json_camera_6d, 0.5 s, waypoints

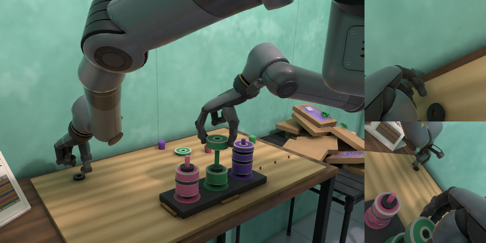R 86 43 792, 0 95 31, -89 -14 43, 49, tips 17 13 124, 26 78 125, 6 79 125, -13 42 57. L -298 136 901, 0 95 30, 81 18 -55, 27, tips 17 -17 108, 27 -76 109, 6 -44 75, -13 -40 66. Camera 447, 0 -95 -31
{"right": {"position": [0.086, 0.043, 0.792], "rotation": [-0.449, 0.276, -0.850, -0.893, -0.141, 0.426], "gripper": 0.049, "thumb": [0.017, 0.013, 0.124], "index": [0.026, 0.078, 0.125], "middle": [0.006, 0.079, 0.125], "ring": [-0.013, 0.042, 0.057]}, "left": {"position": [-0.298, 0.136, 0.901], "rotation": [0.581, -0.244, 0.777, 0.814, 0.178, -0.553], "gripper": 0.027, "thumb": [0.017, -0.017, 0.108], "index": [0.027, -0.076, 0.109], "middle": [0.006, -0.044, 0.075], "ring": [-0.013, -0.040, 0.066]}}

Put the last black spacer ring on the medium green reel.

{"right": {"position": [0.087, 0.070, 0.803], "rotation": [-0.449, 0.276, -0.850, -0.894, -0.141, 0.426], "gripper": 0.035, "thumb": [0.019, 0.026, 0.123], "index": [0.025, 0.071, 0.124], "middle": [0.006, 0.071, 0.123], "ring": [-0.013, 0.043, 0.057]}, "left": {"position": [-0.298, 0.167, 0.914], "rotation": [0.581, -0.243, 0.777, 0.814, 0.179, -0.553], "gripper": 0.018, "thumb": [0.017, -0.022, 0.108], "index": [0.026, -0.067, 0.109], "middle": [0.006, -0.044, 0.075], "ring": [-0.013, -0.040, 0.066]}}
